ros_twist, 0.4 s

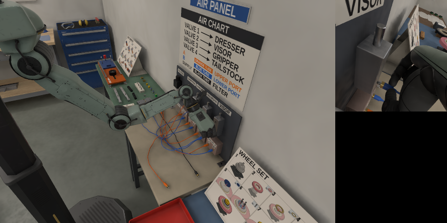R 602 -455 160, 26 -11 -96, -39 -92 0, 0, tips 22 42 128, 25 67 131, 8 54 76, -14 52 68. Base. Camera -123 -789 889, 61 52 -60, 65 -76 1

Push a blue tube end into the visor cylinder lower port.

twist: {linear: {x: 0.016, y: -0.006, z: 0.001}, angular: {x: 0.00, y: 0.00, z: 0.00}}
gripper: {position: 0.000}
thumb: {thumb_x: 0.000, thumb_y: 0.009, thumb_z: -0.005}
index: {index_x: -0.001, index_y: -0.008, index_z: -0.003}
middle: {middle_x: 0.000, middle_y: 0.000, middle_z: -0.002}
ring: {ring_x: 0.000, ring_y: 0.000, ring_z: 0.000}
cmd_vel: {linear: {x: 0.000, y: 0.000}, angular: {z: 0.000}}
